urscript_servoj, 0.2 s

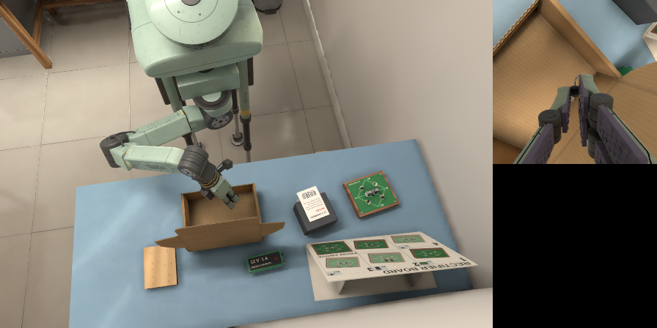R joints 79 93 -51 128 -64 94 -71, 576 -24 185, 25 31 -92, 74 55 39, 8. Torso joints 571. Base. Camera 921 -40 1265, -39 8 -92, 25 97 -2
servoj([1.3793, 1.6219, -0.8932, 2.2416, -1.1110, 1.6404, -1.2356])
rq_move(239)
set_torso([0.571])
set_base([0.000, 0.000, 0.0000])

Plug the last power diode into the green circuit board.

servoj([1.1406, 1.7334, -0.9167, 2.2248, -1.1351, 1.6665, -1.4115])
rq_move(255)
